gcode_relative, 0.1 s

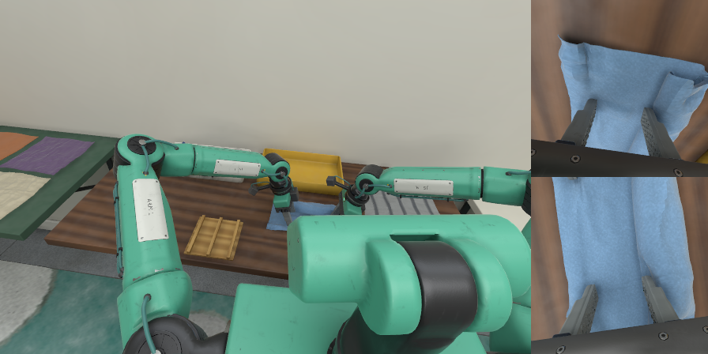R 582 -86 16, 5 31 -95, 100 -7 3, 54. L 593 60 16, -1 -31 -95, 100 -9 2, 54. Base. Camera -68 114 698, 78 5 -62, 9 -100 4

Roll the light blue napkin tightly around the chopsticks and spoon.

T1 G91 G1 X0.0 Y0.0 Z0.0 A0.0 B0.0 C0.0 S53.8
T2 G91 G1 X0.0 Y0.0 Z0.0 A0.0 B0.0 C0.0 S54.0
